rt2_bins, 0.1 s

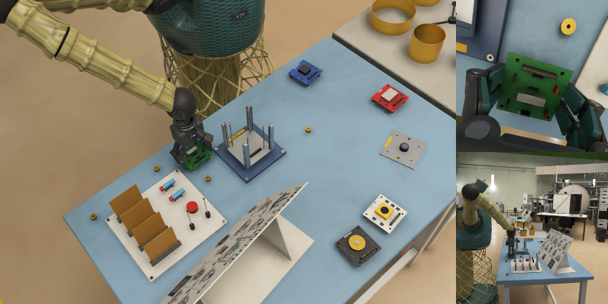R 496 -345 905, 0 0 -100, 19 -98 0, 83. Base. Camera 1290 -559 2056, -53 22 -82, 49 87 -8

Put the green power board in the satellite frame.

0 128 128 145 128 128 128 89 128 128 128
